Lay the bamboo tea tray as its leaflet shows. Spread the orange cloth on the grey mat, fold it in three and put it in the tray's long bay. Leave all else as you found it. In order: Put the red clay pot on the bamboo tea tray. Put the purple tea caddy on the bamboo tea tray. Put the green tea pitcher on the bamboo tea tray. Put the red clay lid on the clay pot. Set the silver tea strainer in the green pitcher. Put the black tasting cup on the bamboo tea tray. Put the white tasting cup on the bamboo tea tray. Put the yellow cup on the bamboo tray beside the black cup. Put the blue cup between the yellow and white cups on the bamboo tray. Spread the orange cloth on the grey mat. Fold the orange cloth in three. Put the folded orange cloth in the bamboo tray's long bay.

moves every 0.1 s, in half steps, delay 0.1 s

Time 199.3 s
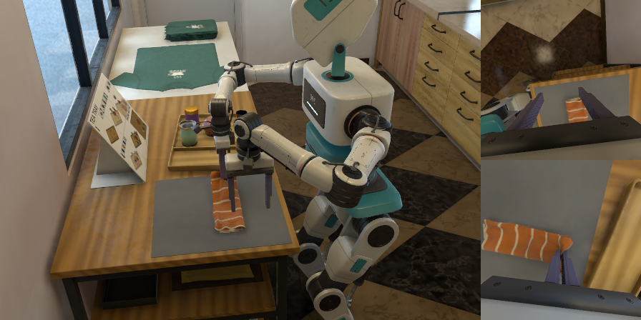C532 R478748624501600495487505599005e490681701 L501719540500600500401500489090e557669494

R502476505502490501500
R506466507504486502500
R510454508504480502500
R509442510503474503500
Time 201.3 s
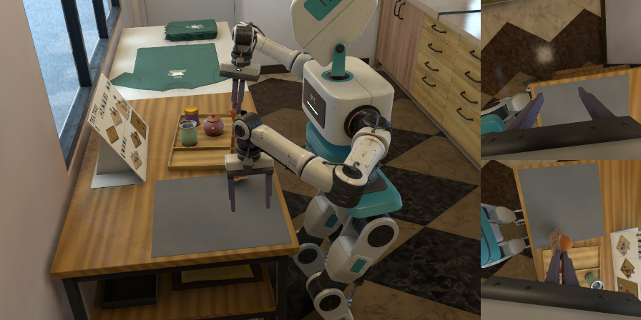C532 R491691642487599493402489518005e501648718 L501719540500600500401500489090e557669494

R527480554504478495500e536488545
R531486560505484493500e535500547
R532494565506492492500e532510543
R527502565508496490500e535508542
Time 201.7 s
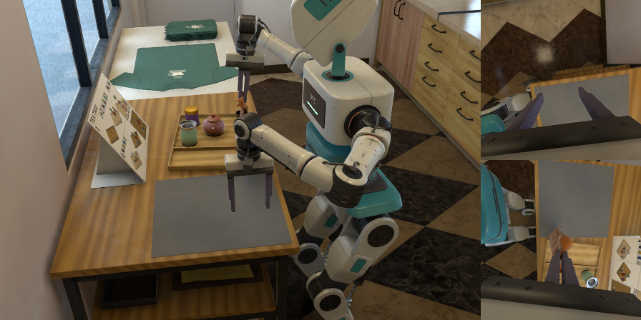C532 R497687653491599493400491501005e508648728 L501719540500600500401500489090e557668494

R522510561507498492500e538504539
R517516554507500492500
R509522542505500493500
R498528532504500495500
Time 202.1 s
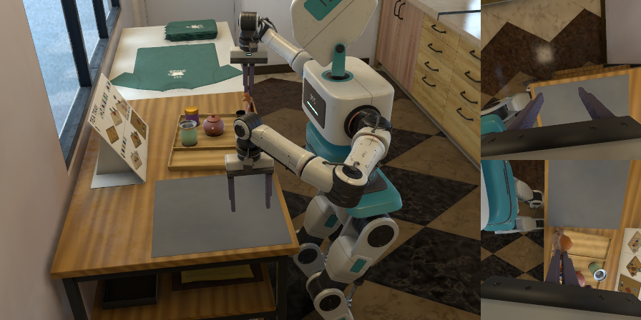C532 R502688667497600498400497499005e516650736 L501719540500600500401500489090e557668494

R485536522503500497500
R473542513
R461544506
R452546502
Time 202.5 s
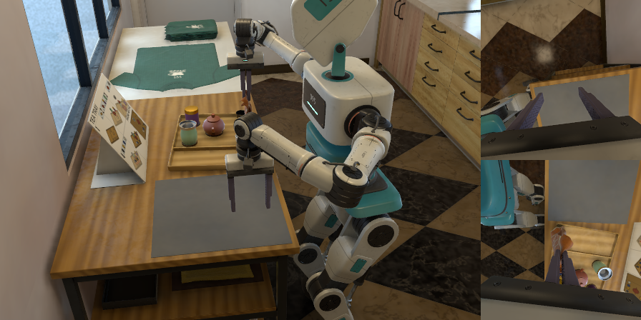C532 R499696672500600500400500499005e517655740 L501719540500600500401500489090e557668494

R446550500
R442552500
R437552500e488512493
R435554499
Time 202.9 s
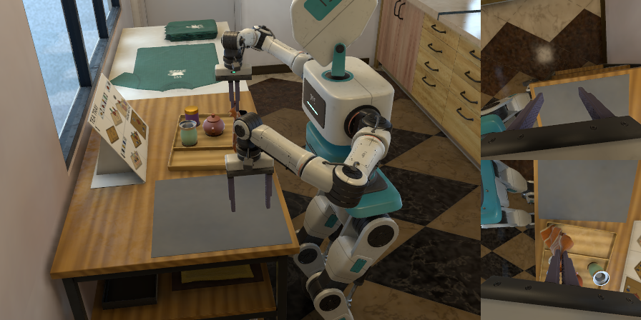C532 R488707672501600500400501499005e515660739 L501719540500600500401500489090e557668494

R435556499
R435556499
R437558500
R439560501
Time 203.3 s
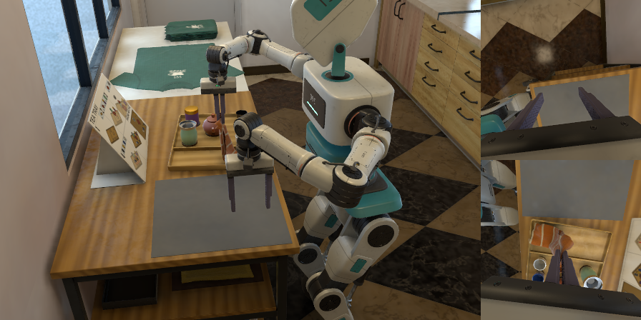C532 R474719672501600500400501499005e511663736 L501719540500600500401500489090e557669494

R440560499
R440560499
R442558500
R444556501
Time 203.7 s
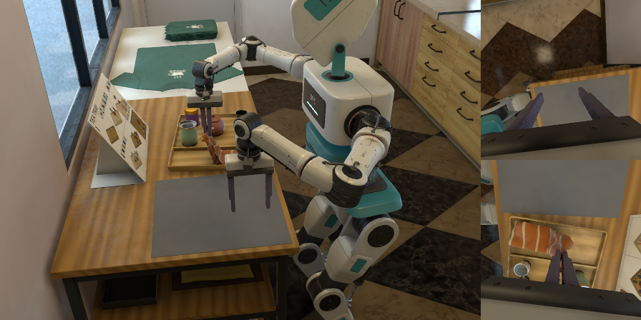C532 R460733672501600500400501499005e506668731 L501719540500600500401500489090e557669494

R446554500
R451552499
R454546501
R459540500
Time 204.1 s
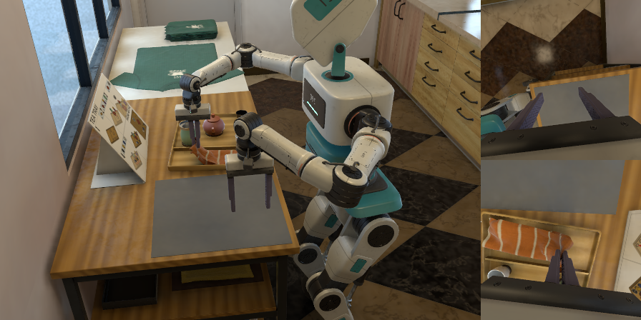C532 R449745672501600500400501499005e501673725 L501719540500600500401500489090e557669494

R466534499
R472528499
R477520499
R482514501
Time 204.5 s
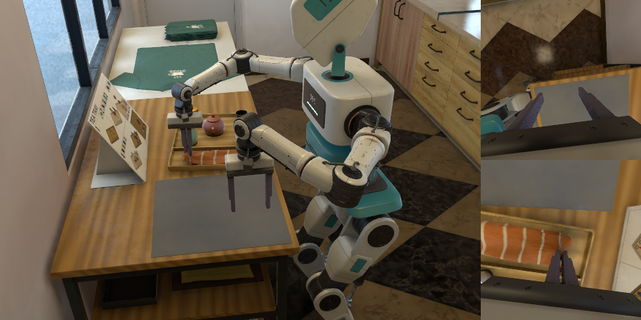C532 R441753671500600500400500499005e497676720 L501719540500600500401500489090e557669494

R489510500
R494506500500500500529
hold
hold
